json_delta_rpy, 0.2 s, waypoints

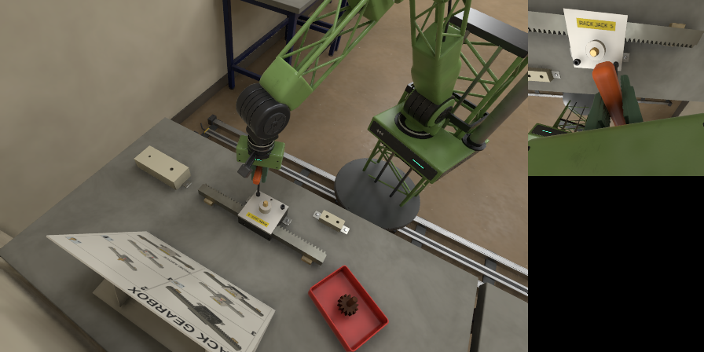R 846 -5 128, 1 1 -100, 71 -71 0, 17. Base. Camera 1104 368 763, -35 -48 -81, -84 55 4

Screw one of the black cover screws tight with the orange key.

{"arm": {"position": {"x": 0.1, "y": 0.0, "z": 6.0}, "grip": 0.00}, "base": {"forward": 0.0, "left": -0.1, "turn_left": 0.0}}
